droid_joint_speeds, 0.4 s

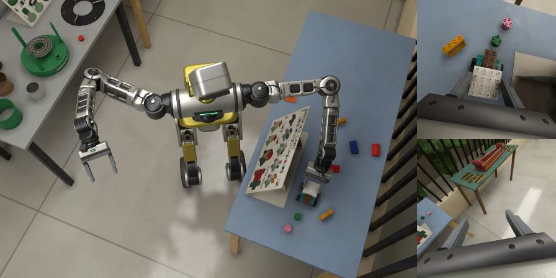R joints 83 124 -58 123 -60 56 -13, 334 -436 412, 79 22 -57, 26 -97 0, 82. L joints 85 95 -113 105 -82 35 -28, 387 437 79, 43 -25 -87, -49 -87 0, 63. Torso joints 387. Base. Camera 928 -21 1914, -42 1 -91, 11 99 -4

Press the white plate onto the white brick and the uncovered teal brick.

[0.00, 0.00, 0.00, 0.00, 0.00, 0.00, 0.00, 0.25, -0.03, -0.03, -0.02, -0.02, 0.01, -0.05, -0.01, 0.52, 0.000, 0.000, 0.000, 0.000]
